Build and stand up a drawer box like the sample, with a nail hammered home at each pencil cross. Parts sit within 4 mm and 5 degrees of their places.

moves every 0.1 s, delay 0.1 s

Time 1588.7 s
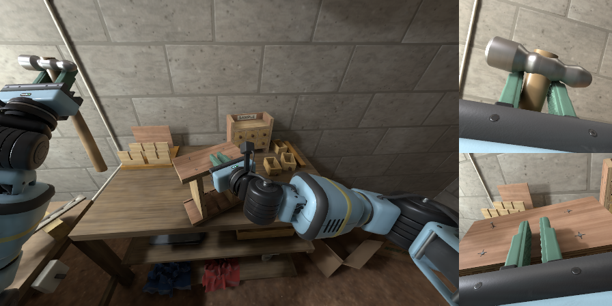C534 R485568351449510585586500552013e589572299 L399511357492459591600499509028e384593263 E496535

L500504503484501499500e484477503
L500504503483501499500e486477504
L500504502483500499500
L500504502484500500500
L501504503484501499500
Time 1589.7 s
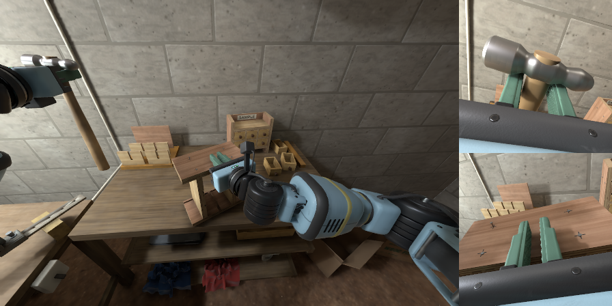C534 R485568351449510585586500552013e589572299 L399514358491500600600499509028e376576267 E496535

L500500502500500500472
hold
hold
L501499501
hold
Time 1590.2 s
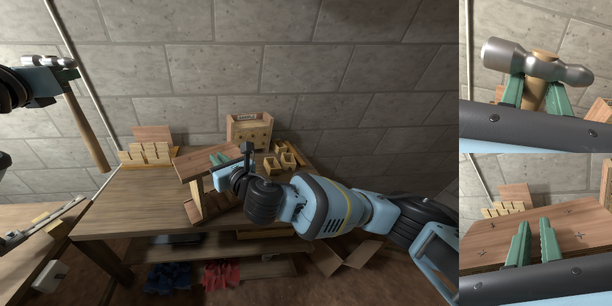C534 R485568351449510585586500552013e589572299 L399514358491500600600499509025e376576267 E496535

hold
hold
L504503501498502498500
L509505500495505496500
L514507500493507494500
L518508500491508492500
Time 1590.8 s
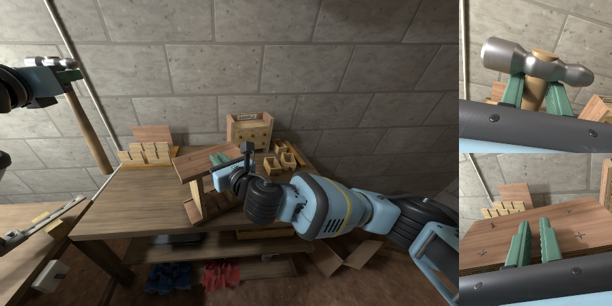C534 R485568351449510585586500552013e589572299 L401515357496505600600495504025e377575268 E496535

L521510500489509491500e507497509
L522510499489510490500e509498510
L522510499489510490500
L522510498489510490500
L522510498489510490500
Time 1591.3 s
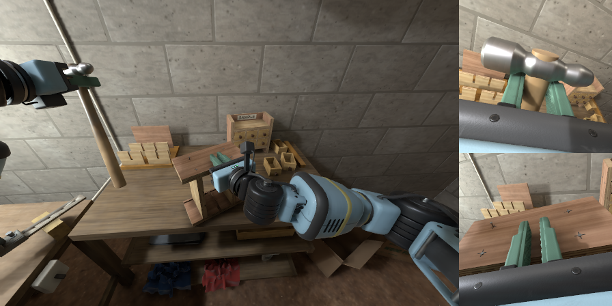C534 R485568351449510585586500551013e589572299 L413520356516523596597476490025e381573272 E496535

L522510498489510490500
L522510498489510490500
L522510498489510490500
L522509497489510490500e512501509
L522509497489510490500e513502509
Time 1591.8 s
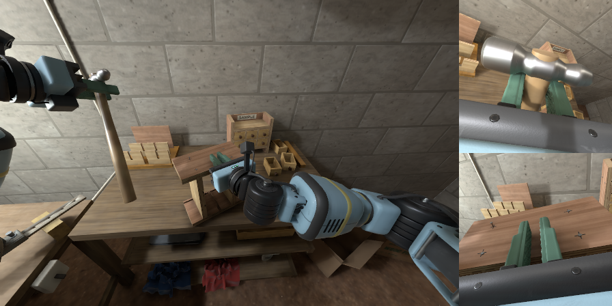C534 R485568351449510585586500551013e589572299 L425526354539537584587455480025e385573277 E496535

L522509497489510490500
L521509497489510490500
L521508497489510490500
L522508497489510490500
L522508496489510490500
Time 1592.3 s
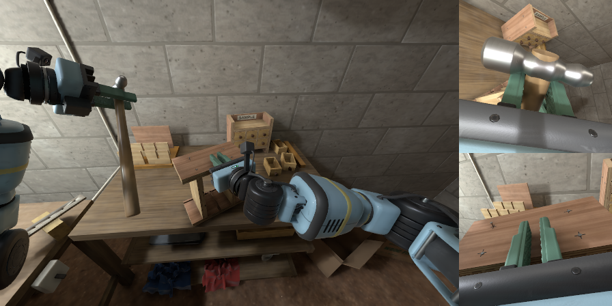C534 R485568351449510585586500551013e589572299 L437531352561543567572435476025e392575281 E496535

L521508496489510490500
L521508496489510490500
L521508497489510490500
L521507496489510490500
L521506496489510489500
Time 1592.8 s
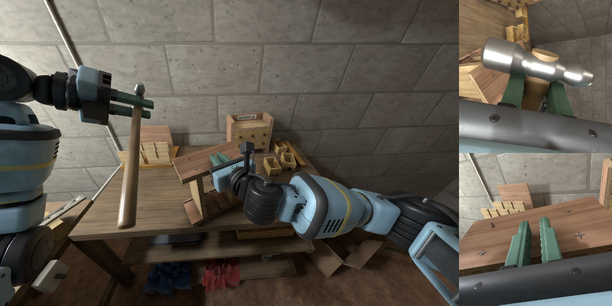C534 R485568351449510585586500551013e589572299 L449535349580540545553418479025e399577284 E496535

L520507496489510489500
L520507497489510490500
L520506496488510490500
L520506496488510490500
L520506496489510490500
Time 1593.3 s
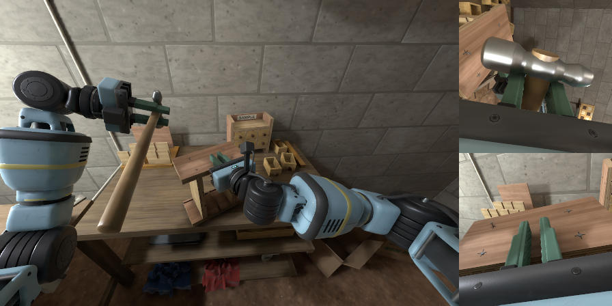C534 R485568351449510585586500551013e589572299 L460538346593530521532406491025e407581286 E496535

L520506497489510490500
L519506497489510490500
L517506497490509491500
L513511498492507493500
L510517499494505495500
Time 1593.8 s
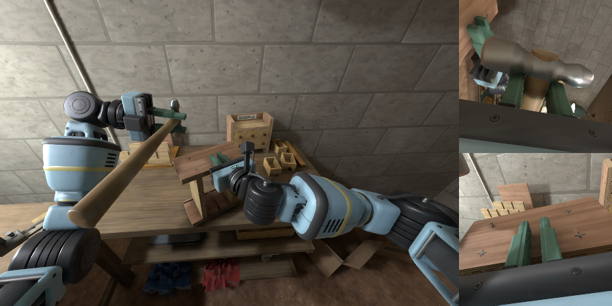C534 R485568351449510585586500551013e589572299 L470542344599514499514401505025e416585287 E496535

L505519500
L501517501
L499510501500500500500
hold
hold
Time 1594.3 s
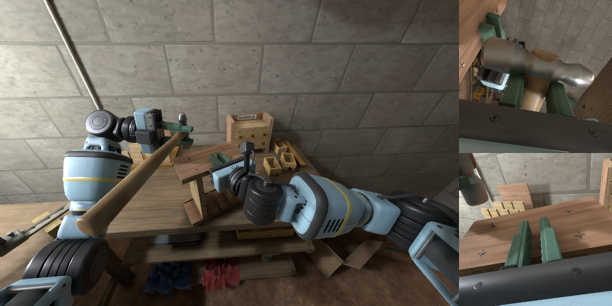C534 R485568351449510585586500552013e589572299 L472550343599510496510401508025e418590284 E496535

hold
hold
hold
L500499502
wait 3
L501465499499500502500
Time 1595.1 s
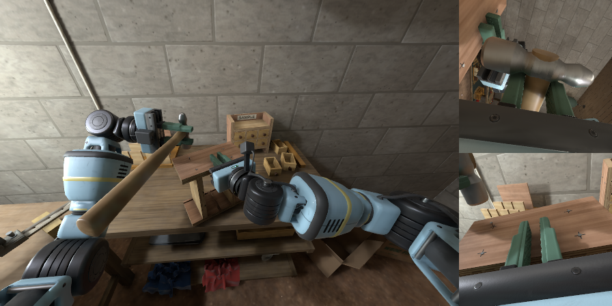C534 R485568351449510585586500552013e589572299 L472549343599510496511401508025e417590285 E496535

L502446498498500504500
L502508498499499504500e480498495
L500596502e478550466
L497569503e490538476
L499464501e498480512
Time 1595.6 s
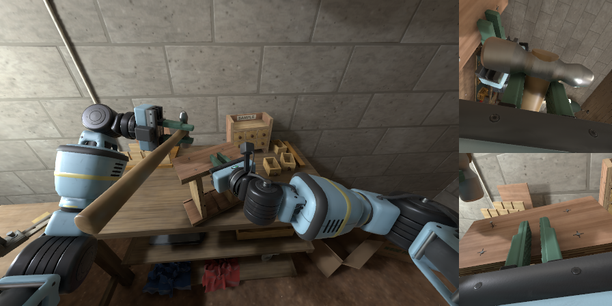C534 R485568351449510585586500552013e589572299 L472559342599513496513401509027e412593281 E496535

L501413502e496445529
L501479500e494484506
L499582502e495544473
L498574503
L499468502
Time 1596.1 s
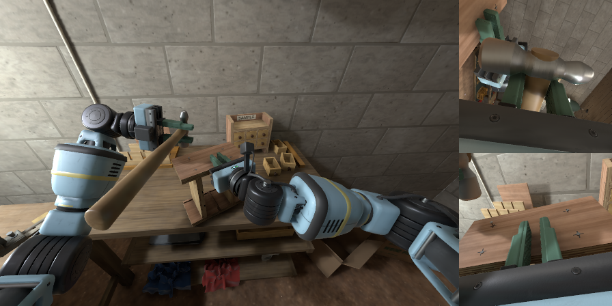C534 R485568351449510585586500552013e589572299 L472558342599513496513401509026e410593281 E496534

L502414502
L502475500
L500581501
L497574503
L498468502e498481510
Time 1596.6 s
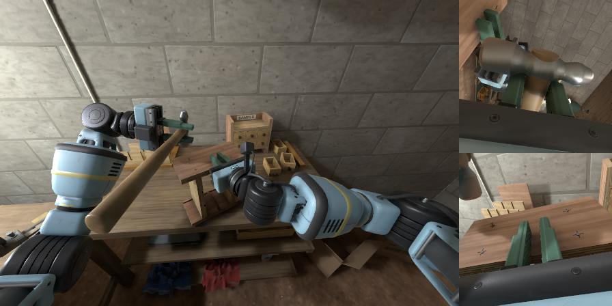C534 R485567351449510585586500552013e589572299 L472558342599513497513401509026e411593281 E496534

L502414502
L502476500
L500580501
L497573503
L498468502
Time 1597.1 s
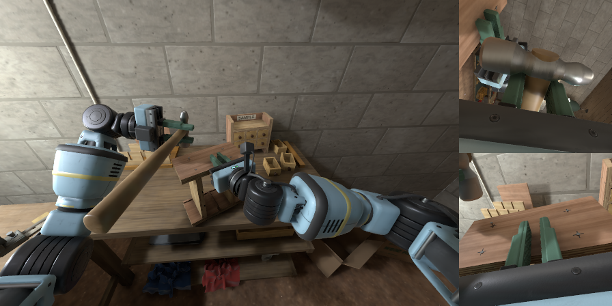C534 R485568351449510585586500552013e589572299 L472559342599513496513401509026e411593280 E496534

L502414502
L502475500e496484508
L500580501e495543474
L497575503
L498472501
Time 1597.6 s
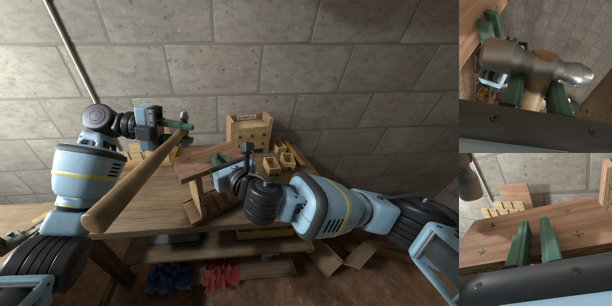C534 R485568351449510585586500552013e589572299 L472559342599513496513401509026e410593280 E496535

L502413502
L502468500e494478510
L500573501e492538476
L497582503
L498483502
